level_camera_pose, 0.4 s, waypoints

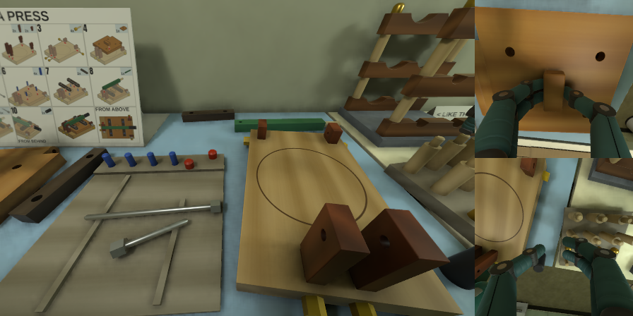R 300 85 174, 0 100 4, 96 -1 27, 26, tips 0 -22 145, 12 21 147, -12 21 146. L -489 202 161, 1 100 1, 11 1 -99, 22, tips 0 20 145, 12 -20 146, -12 -20 146. Base. Head 0 40. Camera 245, 0 64 77, 100 0 0
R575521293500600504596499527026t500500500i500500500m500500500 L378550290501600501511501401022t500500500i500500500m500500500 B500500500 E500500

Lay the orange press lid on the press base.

R577521292500600504596499526026i500499500 L378547290501600500511500401008t500456469i500536481m500536481
